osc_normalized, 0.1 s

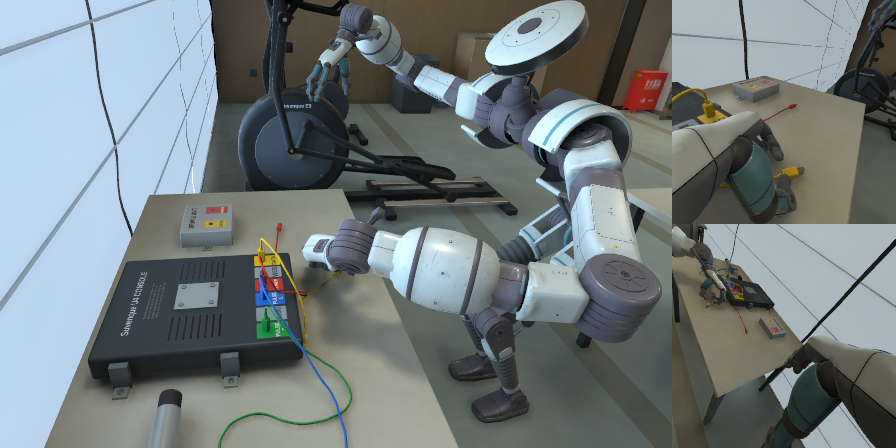R 603 -383 289, 0 0 -100, 87 50 0, 119, tips 21 -14 152, 30 130 154, 6 130 154. L 717 225 20, -39 -42 -82, -74 68 1, 13, tips 24 -35 134, 26 -81 135, 9 -54 92. Base. Camera 947 1106 635, -22 -85 -48, -97 22 5

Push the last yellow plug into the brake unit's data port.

[0.000, 0.000, 0.000, 0.000, 0.000, 0.000, -1.00, 0.000, 0.000, 0.000, 0.000, 0.000, 0.000, 0.000, 0.000, 0.000, -0.014, -0.012, -0.026, 0.000, 0.000, 0.000, 0.79, 0.000, 0.000, 0.000, 0.000, 0.000, 0.000, 0.000, 0.000, 0.000, 0.000, 0.000, 0.000]
